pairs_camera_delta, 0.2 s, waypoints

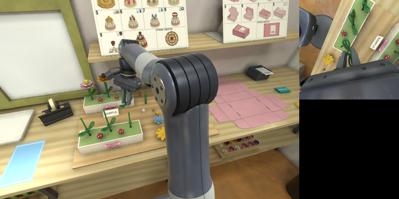R -104 9 633, -13 86 49, -86 -35 38, 17. Base. Head -14 41. Camera 634, 0 -75 -66

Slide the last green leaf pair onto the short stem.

position x=+12 y=+31 z=-15 rotation rx=-0.5 ry=+0.2 rz=+0.2 grip=-6 | base forward=+0 left=+0 turn_left=+0.0
